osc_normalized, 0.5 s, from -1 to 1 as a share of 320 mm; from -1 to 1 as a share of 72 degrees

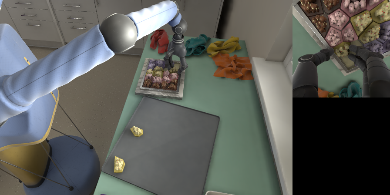R 860 182 57, -1 1 -100, -62 78 1, 43, tips 0 -33 177, 15 33 179, -15 33 178. Base. Camera 634 -766 835, 3 69 -73, 100 -8 -3

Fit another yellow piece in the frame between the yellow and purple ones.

[-0.028, -0.040, 0.087, 0.001, -0.001, 0.082, 0.27, 0.000, -0.018, 0.001, 0.000, 0.018, 0.001, 0.000, 0.013, 0.001, 0.000, 0.000, 0.000]
